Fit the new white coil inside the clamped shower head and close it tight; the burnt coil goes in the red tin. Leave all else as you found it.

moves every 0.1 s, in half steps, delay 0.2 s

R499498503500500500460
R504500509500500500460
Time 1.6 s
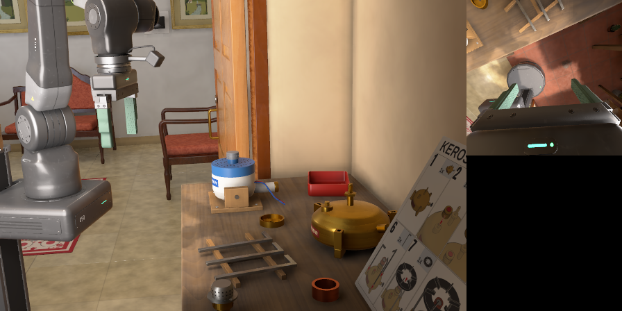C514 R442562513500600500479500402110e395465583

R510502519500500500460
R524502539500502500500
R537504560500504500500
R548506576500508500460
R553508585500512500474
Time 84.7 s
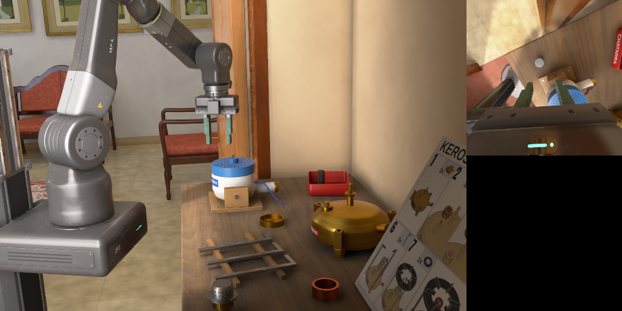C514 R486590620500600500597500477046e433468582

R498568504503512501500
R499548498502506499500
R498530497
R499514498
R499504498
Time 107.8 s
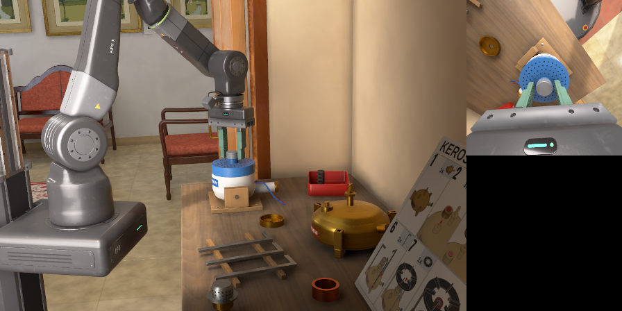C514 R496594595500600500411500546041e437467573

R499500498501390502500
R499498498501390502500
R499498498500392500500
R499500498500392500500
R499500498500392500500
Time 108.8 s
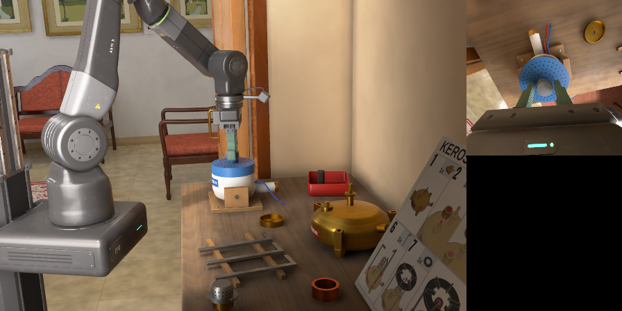C514 R496594595500600500502500400041e437467573

R499500498500392500500
R499500498500392500500
R499498498500390500500
R499498498500392500500
R499500498500392500500
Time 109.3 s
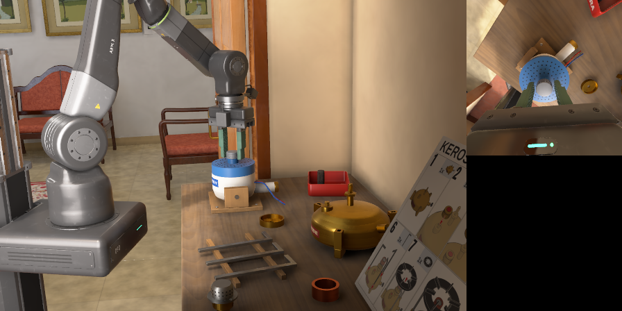C514 R496594595500600500582500443041e437467573

R499500498500392500500
R499498498500392500500
R499498498502392499500
R499500498502392499500
R499500498500390500500
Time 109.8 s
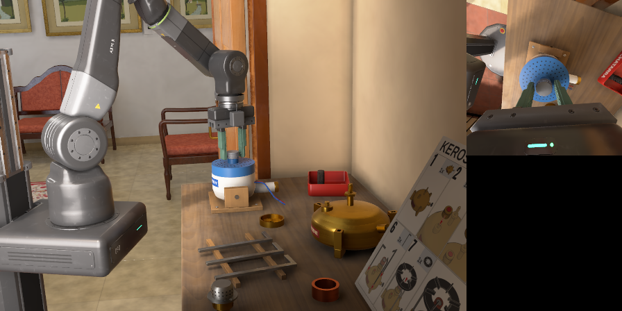C514 R496594595500600500591500542041e437467573

R499498498500390500500
R499498498500392500500
R499500498500392500500
R500500500500400500460
R500498500500438500500
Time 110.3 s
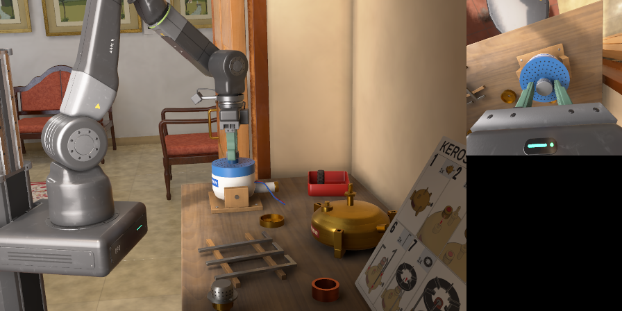C514 R496594595500600500499500600041e437467573

hold
hold
R497500499500500500500
hold
R497500499500508500500
R497500499500546500500
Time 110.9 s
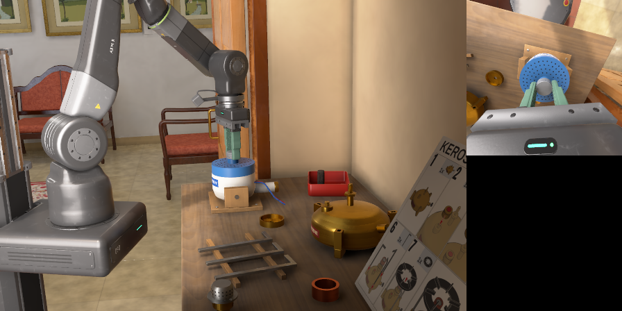C514 R496594595500600500462500593030e437467573

R497500499500588500500
R497500499500606500500
R497500499500610500500
R497500499500610500500
R497500499500610500500
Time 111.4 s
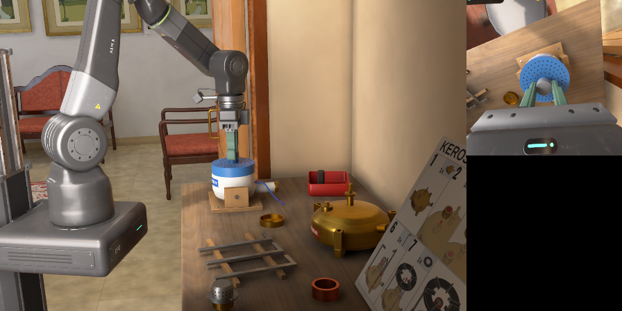C514 R496594595500600500526500597030e437467573

R498500501500610500500
R498500501500610500500
R498500501500610500500
R498500501500612500500
R498500501500612500500
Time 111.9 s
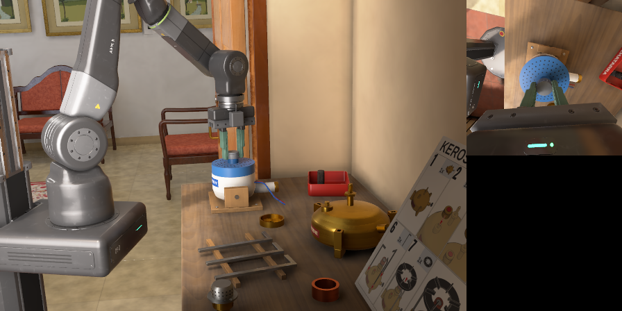C514 R496594594500600500596500527030e437467573

R499500503500610500500
R501500502500610500500
R501500502500610500500
R501500502500610500500
R501500502500610500500
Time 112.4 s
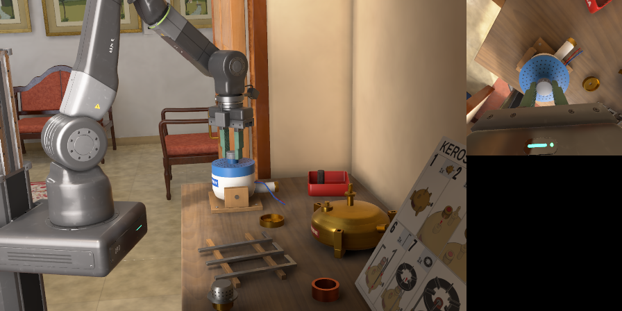C514 R495594595500600500571500430030e437467573

R501500502499610498500
R503500501499610498500
R502500499500610500500
R502500499500610500500
R502500499500610500500
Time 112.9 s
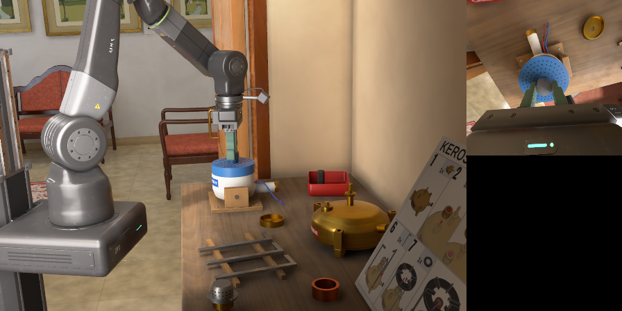C514 R495594595500600500486500401030e437467573

R502500499500610500500
R502500499500610500500
R501500497498612501500
R501500497498610501500
R501500497500608500500
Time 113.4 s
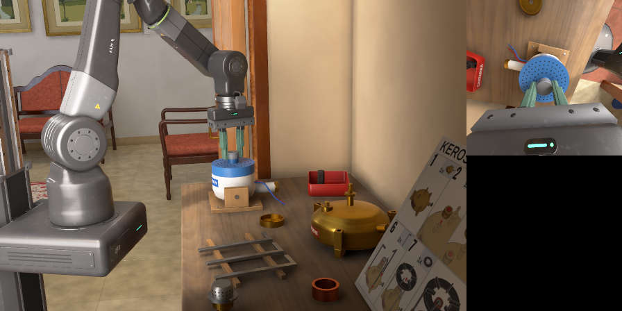C514 R496594595500600500408500462030e437467573

R499500498500610500500
R499500498500602500500
R499500498500562500500
R499500498500522500500
hold
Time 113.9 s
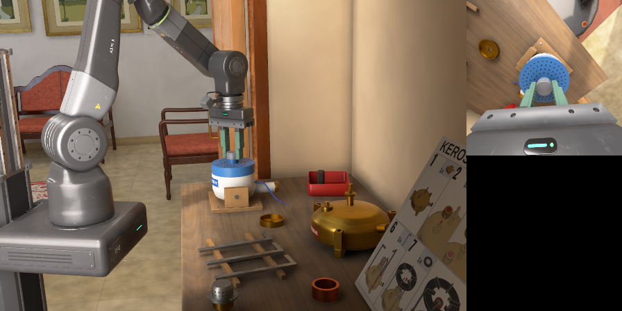C514 R496594595500600500420500559030e437467573

hold
R499500498500498500511
hold
R499500498500500500500
hold
R499500498500492500500
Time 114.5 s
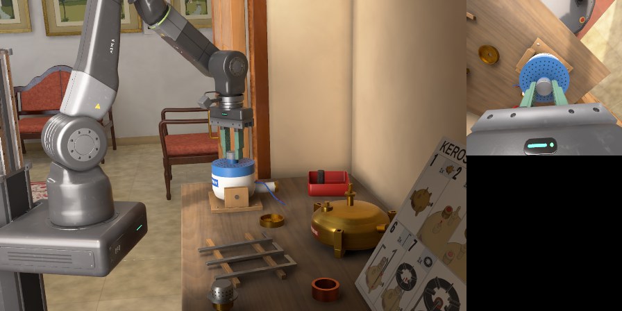C514 R496594595500600500425500567030e437467573

R499500498500454500500
R499498498500414500500
R499498498500396500500
R499500498500392500500
R499500498500392500500
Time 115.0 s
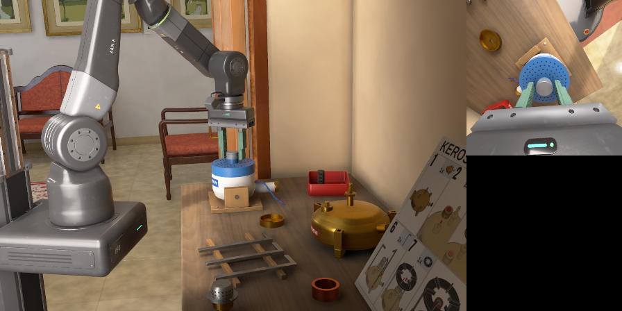C514 R496594595500600500407500538041e437467573

R499498498500394500500
R499498498500394500500
R499500498500392500500
R499500498501392502500
R499500498501392502500
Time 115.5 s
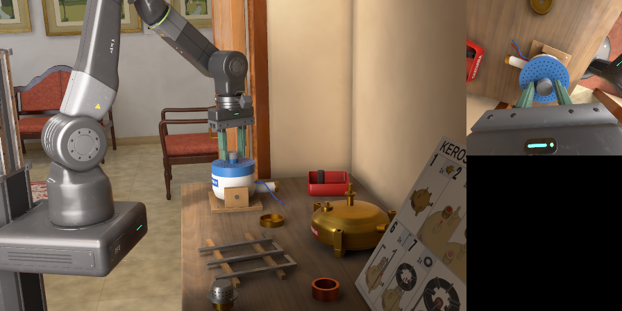C514 R496594595500600500420500440041e437467573

R499498498500392500500
R499498498500394500500
R497498499500394500500
R499500498500392500500
R499500498500392500500
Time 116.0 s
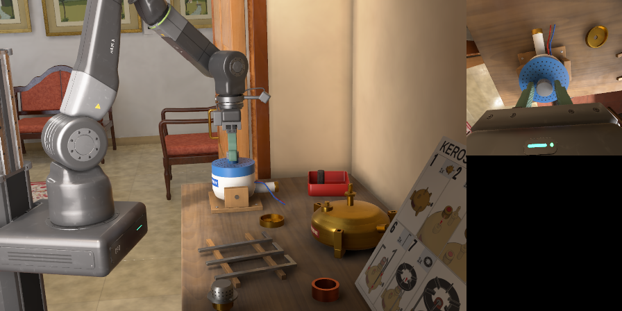C514 R496594595500600500511500401041e437467573

R499500498500392500500
R499498498500392500500
R499498498500394500500
R499500498500394500500
R499500498500392500500
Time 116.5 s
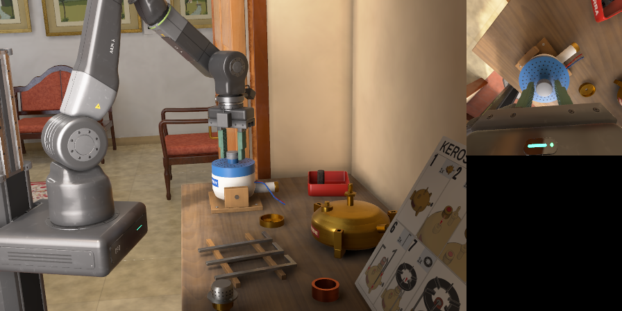C514 R496594595500600500591500458041e437467573

R499498498500392500500
R499498498500392500500
R499500498500392500500
R499500498500400500460
R499498498500440500500
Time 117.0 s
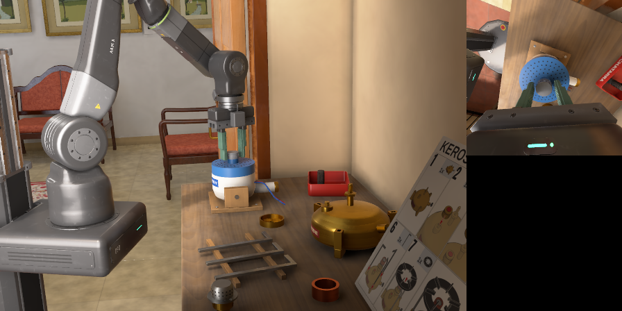C514 R496594595500600500588500548041e437467573

R499498498500480500500
hold
R500500500502508499500
R500500500502544499500
R500500500500584500500
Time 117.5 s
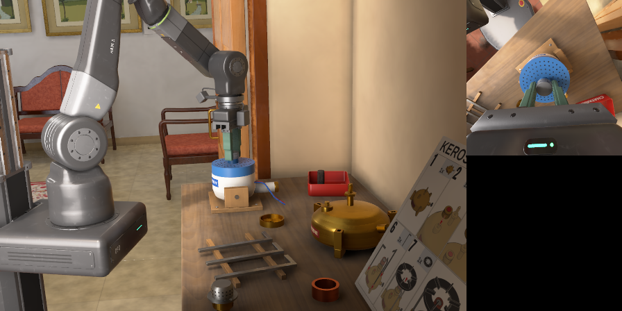C514 R496594595500600499547501588031e437467573

R500500500500602500500
R500500500502604499500
R500500500502606499500
R500500500500606500500
R500500500500604500500
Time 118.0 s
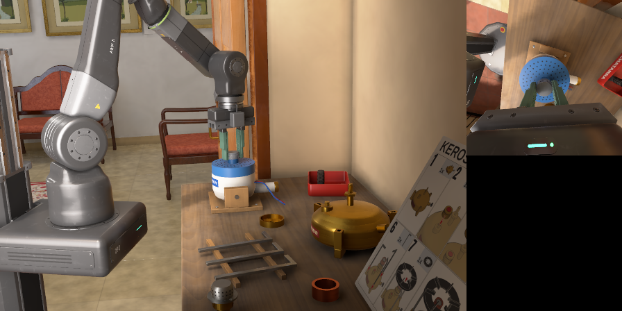C514 R496594595500600500594500534031e437467573

R500500500500604500500
R500500500500604500500
R500500500499604498500
R500500500499606498500
R500500500499606498500
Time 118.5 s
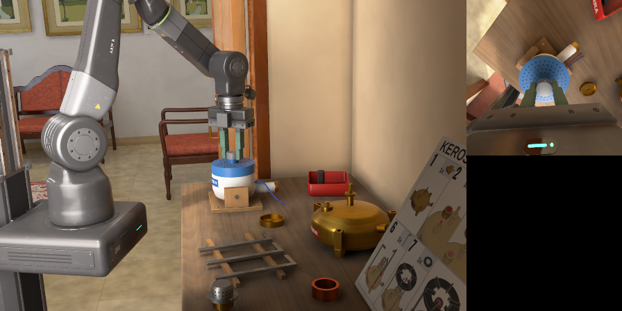C514 R496594595499600500579501439031e437467573

R500500500499604498500
R500500500499604498500
R500500500499604498500
R500500500499602498500
R500500500500592500500
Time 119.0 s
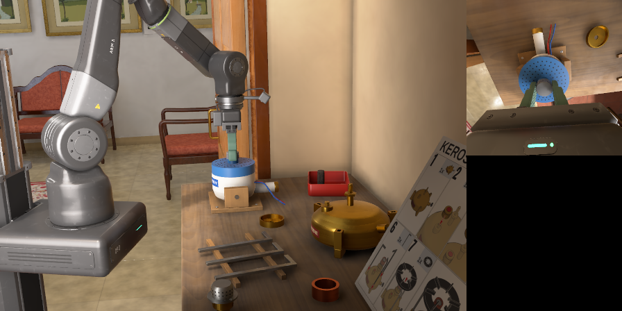C514 R496594595500600500491500400031e437467573

R500500500500578500500
R500500500500566500500
R500500500500556500500
R500500500500550500500
R500500500500548500500
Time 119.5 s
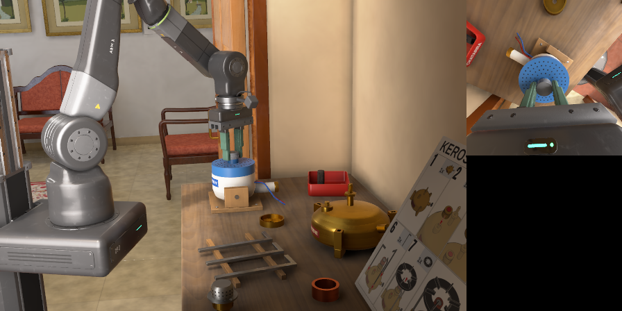C514 R496594595500600500421500438031e437467573

R500500500500546500500
R500500500500544500500
R500500500500544500500
R500500500500544500500
R499500498500542500500
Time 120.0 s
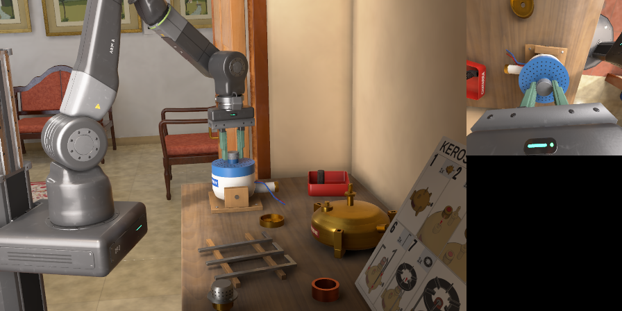C514 R496594595500600500403500477030e437467573

R499500498502540499500
R499500498500536500500
R499500498500530500500
R499500496500520500500
hold
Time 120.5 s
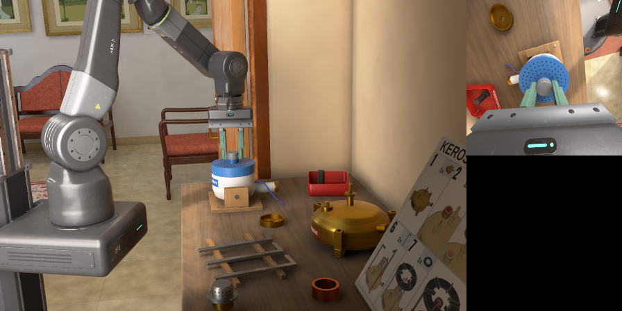C514 R496594595500600500400500509031e437467573

hold
R499500498500516500500
R499500498500530500500
R499500498500534500500
R499500498500534500500
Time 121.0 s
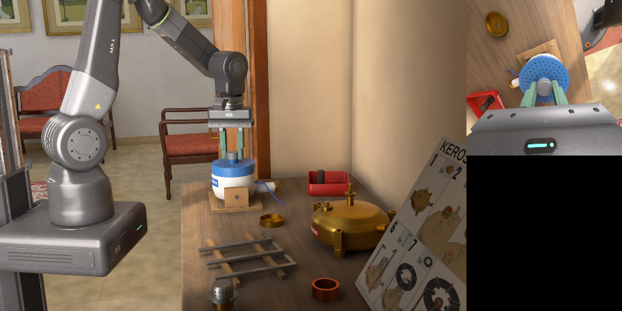C514 R496594595500600500403500524031e437467573

R499500498500534500500
R499500498500532500500
R499498498500520500500
R499498498500508500500
hold
